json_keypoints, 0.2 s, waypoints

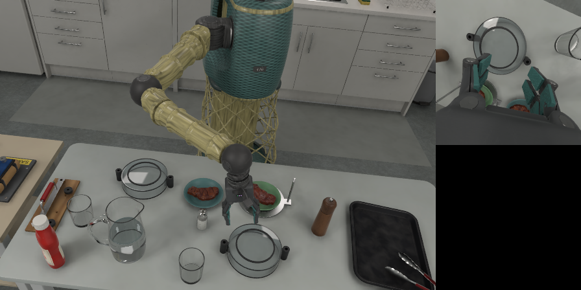R 939 -230 177, 9 15 -98, -14 -98 -16, 74. Base. Camera 1621 -478 1071, -74 16 -65, 16 99 7
{"arm": {"points": [928.0, -248.0, 295.1, 945.3, -183.7, 184.8, 931.9, -275.4, 169.3]}, "base": [0.0, 0.0, 0.000]}

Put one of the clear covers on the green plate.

{"arm": {"points": [939.6, -275.9, 253.8, 955.6, -211.4, 143.3, 935.0, -301.8, 127.6]}}
